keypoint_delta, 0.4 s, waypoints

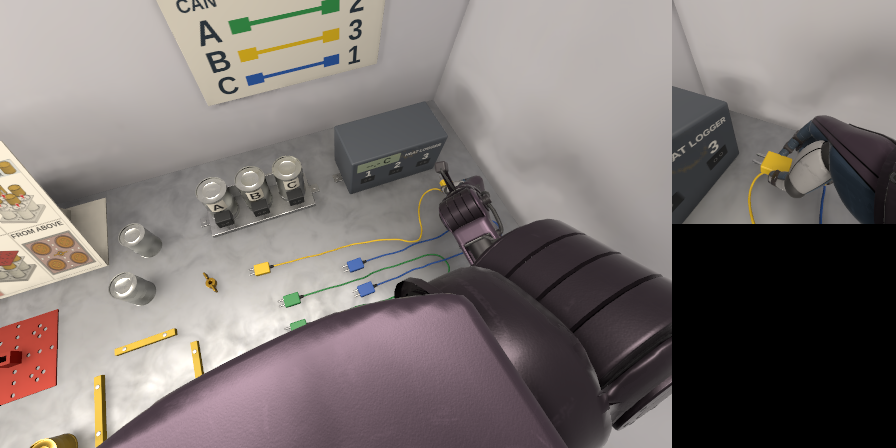R 256 585 368, -23 82 53, 93 2 36, 9, tips 13 25 104, 13 56 105, 5 38 53, -9 35 47, -18 35 43. Base. Head -26 65. Camera 676, 0 91 42, 100 0 0

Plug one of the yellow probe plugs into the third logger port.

R499506507513500506496499498t505535481i507463479m500499500r500500500l500500500 B500500500
